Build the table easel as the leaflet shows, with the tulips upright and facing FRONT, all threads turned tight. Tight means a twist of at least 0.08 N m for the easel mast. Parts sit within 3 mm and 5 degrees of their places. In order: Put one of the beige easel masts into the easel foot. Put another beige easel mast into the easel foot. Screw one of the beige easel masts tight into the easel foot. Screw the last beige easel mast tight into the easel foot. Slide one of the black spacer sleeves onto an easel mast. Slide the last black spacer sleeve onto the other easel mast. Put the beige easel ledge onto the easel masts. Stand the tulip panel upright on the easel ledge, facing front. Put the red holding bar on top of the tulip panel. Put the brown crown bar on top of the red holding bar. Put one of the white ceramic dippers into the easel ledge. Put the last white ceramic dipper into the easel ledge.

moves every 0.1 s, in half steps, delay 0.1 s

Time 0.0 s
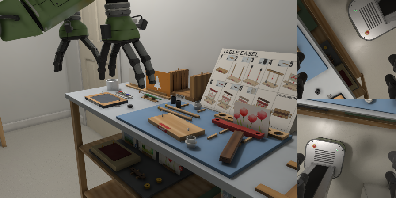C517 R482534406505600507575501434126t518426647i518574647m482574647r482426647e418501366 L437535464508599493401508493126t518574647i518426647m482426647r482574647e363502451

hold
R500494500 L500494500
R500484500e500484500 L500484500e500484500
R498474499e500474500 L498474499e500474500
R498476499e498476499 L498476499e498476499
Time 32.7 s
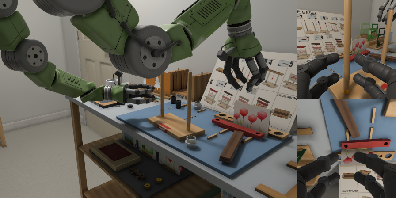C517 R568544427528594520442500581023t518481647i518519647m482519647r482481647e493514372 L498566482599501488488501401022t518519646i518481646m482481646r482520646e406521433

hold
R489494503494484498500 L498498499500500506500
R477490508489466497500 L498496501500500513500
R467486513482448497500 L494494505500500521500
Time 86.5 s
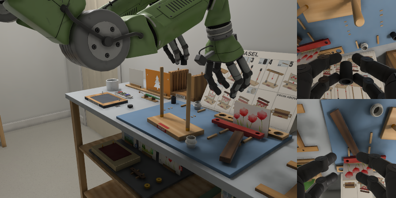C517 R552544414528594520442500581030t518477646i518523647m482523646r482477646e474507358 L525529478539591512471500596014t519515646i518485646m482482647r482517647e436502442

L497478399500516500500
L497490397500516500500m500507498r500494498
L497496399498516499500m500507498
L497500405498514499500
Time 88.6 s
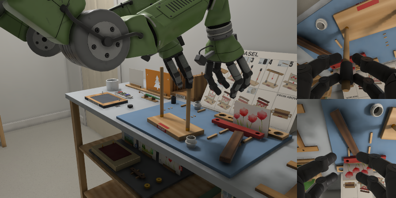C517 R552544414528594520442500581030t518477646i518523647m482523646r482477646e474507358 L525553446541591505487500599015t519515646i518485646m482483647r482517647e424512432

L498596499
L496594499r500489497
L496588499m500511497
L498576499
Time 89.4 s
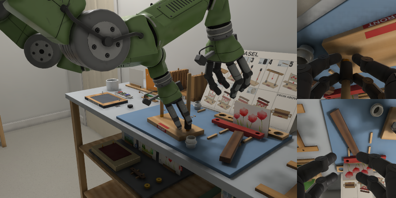C517 R552544414528594520442500581030t518477646i518523647m482523646r482477646e474507358 L525583446541591505487500599015t519515646i518485646m482483647r482517647e423518432

L498504499
Lm500512495
Lr500488495
hold
Lm500512495
hold
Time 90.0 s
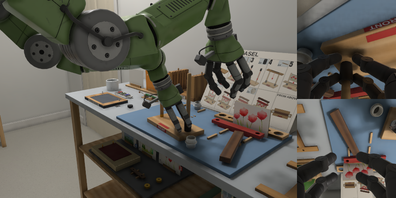C517 R552544414528594520442500581030t518477646i518523647m482523646r482477646e474507358 L525583446541591506487500599015t519515646i518485646m482483647r482517647e423518432

Lt500506500i500494500m500507496r500494496
Lt500512500i500488500m500500497r500501497
Lt500510500m500498497r500503497
Lm500496498r500504498
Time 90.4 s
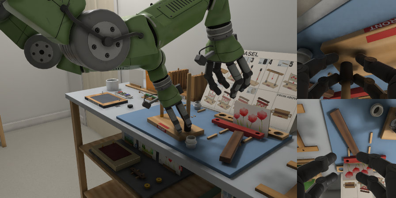C517 R552544414528594520442500581030t518477646i518523647m482523646r482477646e474507358 L525584446541591506487500599033t519525646i518476646m482482645r482519644e423518432

Lm500495499r500505499
Lm500494502r500506502
Lm500494503r500506503
hold
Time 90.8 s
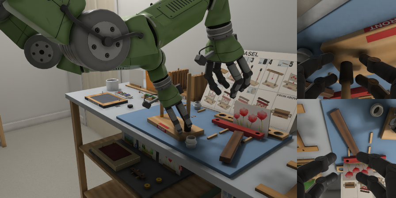C517 R552544414528594520442500581030t518477646i518523647m482523646r482477646e474507358 L525583446541591506487500599037t519527646i518473646m482476645r482525645e423518432

hold
hold
L490492499m500499500
L474482496
L452474500
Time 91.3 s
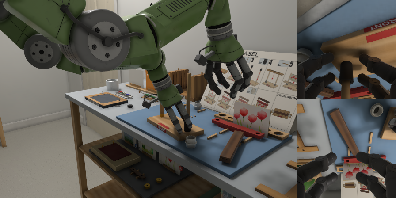C517 R552544414528594520442500581030t518477646i518523647m482523646r482477646e474507358 L523582446541591506487500599037t519527646i518473646m482473647r482527646e420518431

L429472506500496500500e433508493
L411478517500492500500
L401490531500488500500
L401496544500486500500
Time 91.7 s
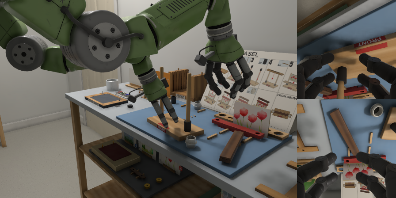C517 R552544413528594520442500581030t518477646i518523647m482523646r482477646e474508358 L508577449541591507483500599038t519527646i518473646m482473647r482527646e404519429

L408500558499484502500
L428498574499484502500
L454496593499484502500
L477494604501484502500
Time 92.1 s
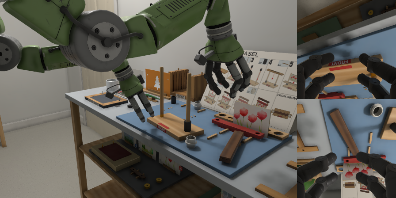C517 R552544414528594520442500581030t518477646i518523647m482523646r482477646e475508358 L490577465540591511471501596038t519527646i518473646m482473647r482527646e396518425

L495492609502484501500
L503492609502484501500
L507492609502484501500
L507490611502484501500
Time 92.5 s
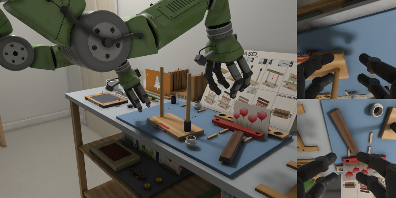C517 R552544414528594520442500581030t518477646i518523647m482523646r482477646e474508358 L490576486538591515461501592038t519527646i518473646m482473647r482527646e406519431

L505490608502486501500
L507488609502486501500
L509488609502484501500
L521490604502484501500
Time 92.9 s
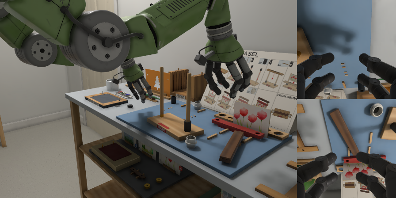C517 R552544414528594520442500581030t518477646i518523647m482523646r482477646e474508358 L491574510536591519452501588038t519527646i518473646m482473647r482527646e417517443

L538492595502484499500
L561492581502484499500
L585494559502484499500
L599494540502484499500
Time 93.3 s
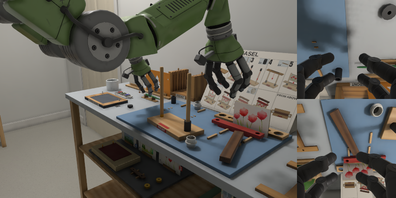C517 R552544414528594520442500581030t518477646i518523647m482523646r482477646e474508358 L501573529534591523442501581038t519527646i518473646m482473647r482527646e431511459

L603496526502484499500
L587504516501488498500
L557520506501492498500
L527526500
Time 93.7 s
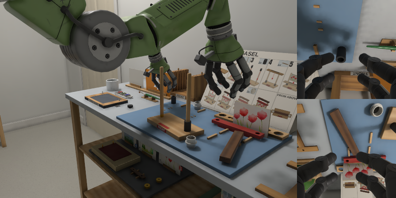C517 R552544414528594520442500581030t518477646i518523647m482523646r482477646e474508358 L522575536532591527434501575038t519527646i518473646m482473647r482527646e446502467

L507520498
L501510496
hold
L499500498
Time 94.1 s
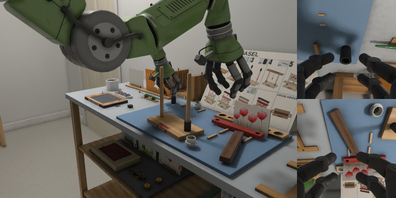C517 R552544414528594520442500581030t518477646i518523647m482523646r482477646e474508358 L523578536532591528434501575038t519527646i518473646m482473647r482527646e447501468

hold
hold
Re500490500 L497512495502500501500e509480505
L496528493e511480505
Re502494501 L497538495e514490508
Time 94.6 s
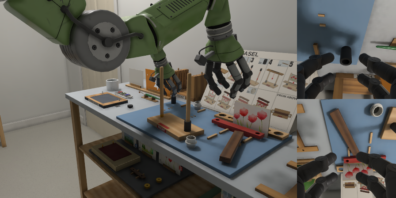C517 R552544414528594520442500581030t518477646i518523647m482523646r482477646e474506358 L523581535532591528434500575038t519527646i518473646m482473647r482527646e448499469

L495542496e515496513
L498526499
L498514499
L499506498
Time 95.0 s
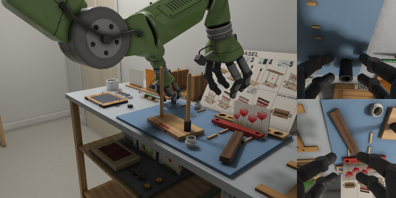C517 R552544414528594520442500581030t518477646i518523647m482523646r482477646e474506358 L523588535532591528434500575038t519527646i518473646m482473647r482527646e451498471

hold
hold
hold
Lt500495500i500505500m500505500r500495500
Lt500489500i500511500m500511500r500489500
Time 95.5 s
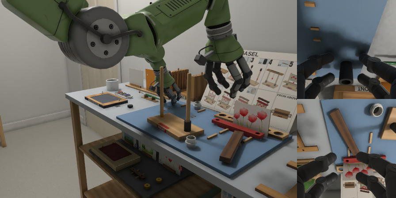C517 R552544414528594520442500581030t518477646i518523647m482523646r482477646e474506358 L523588535532591528434500575037t519527646i518473646m482473647r482527646e451498471

Lt500497499i500504499m500504499r500496499
Lt500494498i500510497m500510497r500490497
Lt500497500i500503500m500503500r500497500
Lt500497501
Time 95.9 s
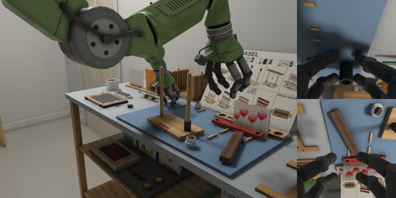C517 R552544414528594520442500581030t518477646i518523647m482523646r482477646e474506358 L523588535532591528434500575020t519519645i518482645m482482645r482518645e451498471

Lt500501501i500498502m500498501r500502501
Lt500499499i500503499m500505498r500495498
Lt500494497i500510496m500511496r500489496
Lt500491496i500514494m500515494r500485494
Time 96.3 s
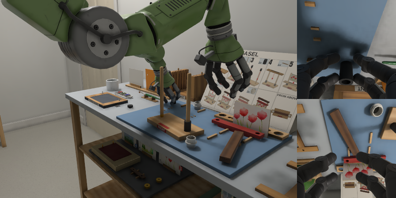C517 R552544414528594520442500581030t518477646i518523647m482523646r482477646e474506358 L523588535532591528434500575014t519515645i518485645m482482646r482517646e451498471

hold
Lt500497499i500506498
Li500502500
Li500501500r500487495
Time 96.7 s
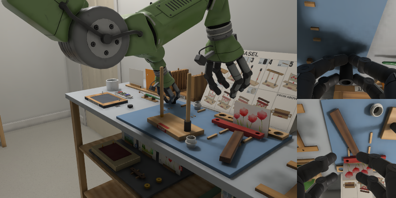C517 R552544414528594520442500581030t518477646i518523647m482523646r482477646e474506358 L523588535532591528434500575000t519510643i518495642m482483645r482517645e451498471

Li500499500m500512495
Lt500501500i500499500m500511496r500488496
L499488498i500498500r500489496
L499472498i500499501m500510497
L496450493m500511496
L491432481500502500500t500499500i500501500m500512496r500487495e472520469
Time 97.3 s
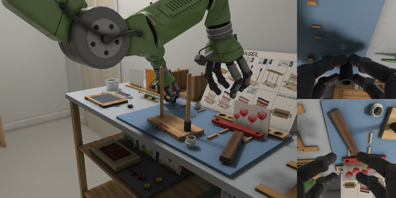C517 R552544414528594520442500581030t518477646i518523647m482523646r482477646e474506358 L523584535532591528434500575001t519511643i518493642m482483645r482517646e448499468

L486422462500504500500i500502499e464528458
L481420444499508502500
L478422435499510502500r500488496
L479424431500510500500t500501500i500499500m500511496
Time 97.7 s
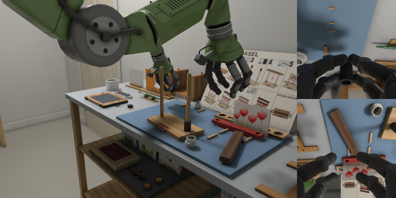C517 R552544414528594520442500581030t518477646i518523647m482523646r482477646e474506358 L520568526532591527437499577000t519510643i518494642m482483645r482517645e439505458

L479422431500510500500r500489496
L478422433499510502500m500510496
L478422433498510501500m500511496
L478424433498510499500t500499500i500501500m500512496r500488496
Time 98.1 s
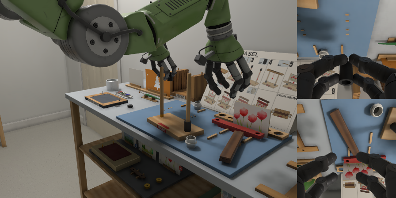C517 R552544414528594520442500581030t518477646i518523647m482523646r482477646e474506358 L515551511534591525442499582001t519511643i518494642m482483645r482517646e432505449

L478424433500510500500r500487495
L478422433499508502500
L479422431498510501500
L479424431498510501500r500488496
